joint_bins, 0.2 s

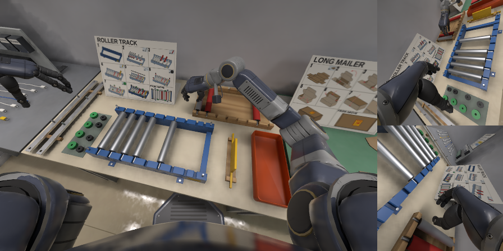R joints 28 66 -67 83 76 -66 -39, 557 -18 112, 25 4 -97, 18 98 9, 33, tips 15 22 125, 23 70 125, 6 70 125, -10 40 66, -22 40 59. L joints 80 86 -52 73 108 -106 -53, 414 449 264, 0 0 -100, -58 82 0, 96, tips 15 12 123, 21 -106 124, 4 -106 125, -13 -107 122, -28 -104 102. Torso joints 511. Base. Head 0 56. Camera 104 1 560, 56 0 -83, 0 -100 0

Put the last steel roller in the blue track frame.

125 131 138 98 138 131 95 88 128 128 128 128 128 128 128 128 128 128 128 128 129 127 128 128 128 128 128 128 128 128 255 128 128 128 128 128 128 128 128 128 128 128 128 128 128 128 128 128 128 128 128 128
